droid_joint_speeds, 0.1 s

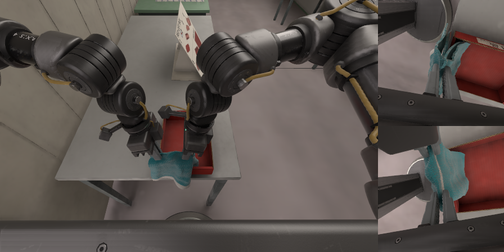R joints 98 8 -92 126 -68 7 121, 332 9 999, -15 24 -96, 99 0 -15, 8. L joints 100 24 -96 137 -67 8 115, 332 93 995, -16 -23 -96, 99 -1 -16, 8. Torso joints 755. Base. Head 0 55. Camera 122 0 1440, 57 0 -82, 0 -100 0

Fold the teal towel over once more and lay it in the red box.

[-0.12, 0.10, -0.12, -0.51, 0.00, 0.20, -0.58, 0.95, -0.11, 0.03, -0.09, -0.44, -0.05, 0.04, -0.50, 0.96, 0.000, 0.000, 0.000, 0.00, 0.00, 0.00]
